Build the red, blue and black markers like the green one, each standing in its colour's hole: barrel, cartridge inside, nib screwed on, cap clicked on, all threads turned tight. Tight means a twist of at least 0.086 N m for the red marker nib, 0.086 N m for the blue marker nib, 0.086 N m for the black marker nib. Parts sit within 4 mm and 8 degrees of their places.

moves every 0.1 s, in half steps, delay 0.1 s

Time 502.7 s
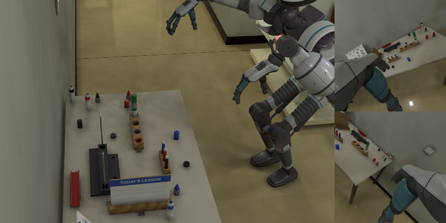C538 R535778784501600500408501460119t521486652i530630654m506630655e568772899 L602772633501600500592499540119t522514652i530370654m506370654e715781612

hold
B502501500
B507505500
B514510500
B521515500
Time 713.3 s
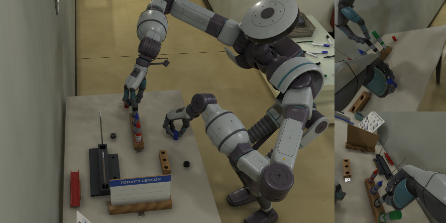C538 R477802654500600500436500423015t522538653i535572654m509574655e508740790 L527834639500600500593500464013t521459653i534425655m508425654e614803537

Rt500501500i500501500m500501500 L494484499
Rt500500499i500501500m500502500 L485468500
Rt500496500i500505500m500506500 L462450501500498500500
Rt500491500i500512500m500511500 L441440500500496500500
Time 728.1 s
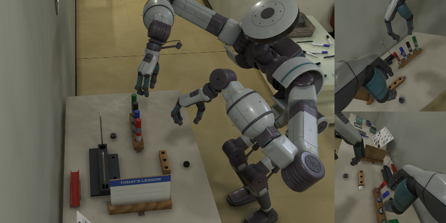C538 R492779648500600500449500414044t521526653i534590654m509590654e508732786 L535789608500600500600500499044t521474653i534410654m509410654e631778527

hold
hold
hold
hold
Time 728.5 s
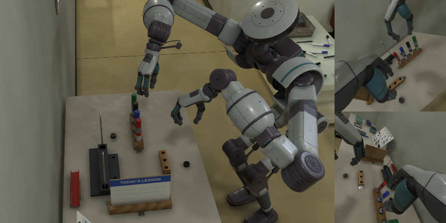C538 R492779648500600500449500414044t521526653i534590654m509590654e508732786 L535789608500600500600500499044t521474653i534410654m509410654e631778527

done
